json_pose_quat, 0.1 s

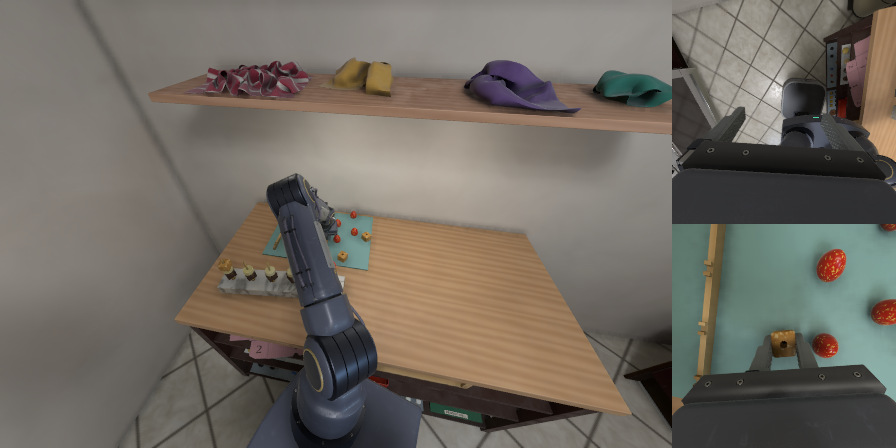R 361 -683 828, 17 -30 -94, -87 -50 0, 31. L 370 245 1285, 0 0 -100, 0 -100 0, 110. Base. Head -64 43. Camera 8 -76 1577, 32 -65 -69, -90 -44 0
{"right": {"position": [0.361, -0.683, 0.828], "rotation": [0.088, 0.853, -0.492, 0.149], "gripper": 0.031}, "left": {"position": [0.370, 0.245, 1.285], "rotation": [0.000, -1.000, 0.000, 0.001], "gripper": 0.110}, "base": [0.000, 0.000, 0.000], "head": [-1.119, 0.756]}

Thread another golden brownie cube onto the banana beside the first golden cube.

{"right": {"position": [0.361, -0.683, 0.829], "rotation": [0.088, 0.853, -0.492, 0.150], "gripper": 0.026}, "left": {"rotation": [-0.001, -1.000, 0.000, 0.001]}}
